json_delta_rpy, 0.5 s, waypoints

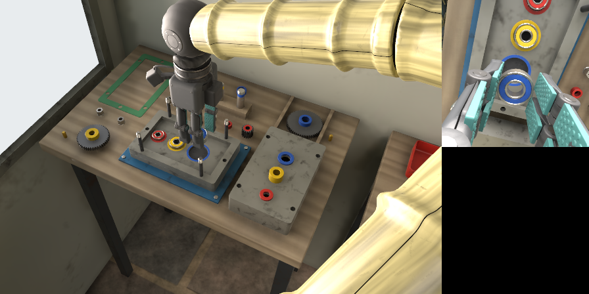R 640 -145 98, -1 -1 -100, 96 -27 0, 37. Camera 116 -295 707, 62 12 -77, 20 -98 0

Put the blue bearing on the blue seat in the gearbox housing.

{"arm": {"position": {"x": -1.9, "y": 0.2, "z": -31.1}, "rotation": {"roll": 0.2, "pitch": 0.0, "yaw": 0.0}, "grip": 0.00}}
